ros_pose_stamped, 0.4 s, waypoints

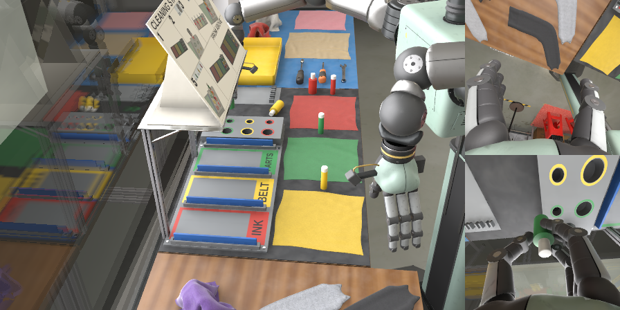R 548 -597 133, 12 -3 -99, 33 94 1, 29, tips 0 -23 144, 23 6 146, 0 24 147, -23 5 145. L 380 411 376, 0 0 -100, 0 -100 0, 126, tips 0 76 145, 23 -74 147, 0 -74 147, -23 -74 147. Base. Camera 765 1136 1097, -10 -81 -58, -98 17 -7
right_pose: {position: {x: 0.5485, y: -0.5967, z: 0.1328}, orientation: {x: 0.167, y: 0.984, z: -0.005, w: 0.064}}
right_gripper: {position: 0.0289}
right_thumb: {thumb_x: 0.0000, thumb_y: -0.0228, thumb_z: 0.1441}
right_index: {index_x: 0.0230, index_y: 0.0055, index_z: 0.1456}
right_middle: {middle_x: 0.0000, middle_y: 0.0238, middle_z: 0.1466}
right_ring: {ring_x: -0.0230, ring_y: 0.0055, ring_z: 0.1452}
left_pose: {position: {x: 0.3795, y: 0.4105, z: 0.3757}, orientation: {x: 1.000, y: 0.000, z: -0.001, w: 0.000}}
left_gripper: {position: 0.1261}
left_thumb: {thumb_x: 0.0000, thumb_y: 0.0757, thumb_z: 0.1449}
left_index: {index_x: 0.0230, index_y: -0.0741, index_z: 0.1465}
left_middle: {middle_x: 0.0000, middle_y: -0.0741, middle_z: 0.1465}
left_ring: {ring_x: -0.0230, ring_y: -0.0741, ring_z: 0.1465}
base: {forward: 0.0000, left: 0.0000, turn_left: 0.000}

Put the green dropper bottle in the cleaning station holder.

right_pose: {position: {x: 0.5683, y: -0.5252, z: 0.1297}, orientation: {x: 0.167, y: 0.983, z: -0.003, w: 0.069}}
right_gripper: {position: 0.0153}
right_thumb: {thumb_x: 0.0000, thumb_y: -0.0146, thumb_z: 0.1412}
right_index: {index_x: 0.0230, index_y: 0.0024, index_z: 0.1442}
right_middle: {middle_x: 0.0000, middle_y: 0.0171, middle_z: 0.1450}
right_ring: {ring_x: -0.0230, ring_y: 0.0028, ring_z: 0.1438}
left_pose: {position: {x: 0.3799, y: 0.4104, z: 0.3760}, orientation: {x: 1.000, y: 0.000, z: 0.000, w: 0.000}}
